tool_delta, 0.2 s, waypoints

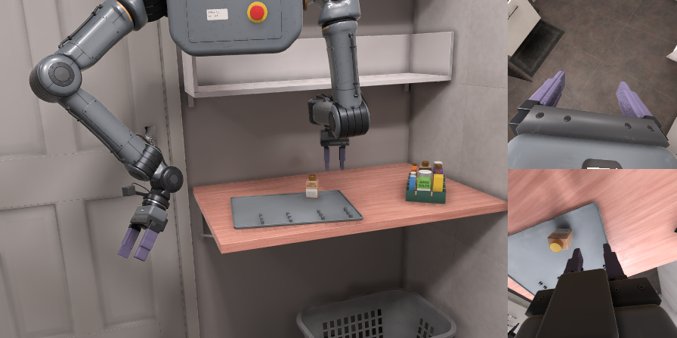R 265 411 1575, 1 100 0, 100 -1 -6, 40. L -322 483 1062, -37 74 -56, -62 26 74, 94. Base. Camera 536, -1 25 97, 100 4 0

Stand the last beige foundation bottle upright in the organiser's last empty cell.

R507457500501500518500 L500500500 B500500500
